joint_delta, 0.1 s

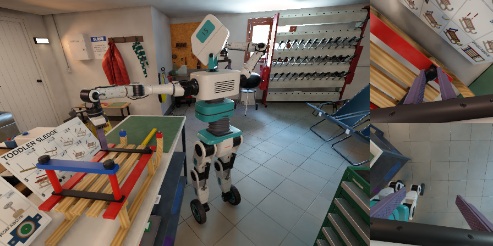R joints -3 131 33 111 -41 97 -143, 321 -300 367, 0 0 -100, 0 -100 0, 128. L joints 119 81 54 49 -89 -98 -29, -104 788 175, 0 0 -100, 98 20 0, 29. Torso joints 390. Base. Camera -947 746 602, 82 -41 -40, -46 -89 -4

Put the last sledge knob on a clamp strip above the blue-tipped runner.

R500500500500501500500500 L492502507501502500234471 B500500500
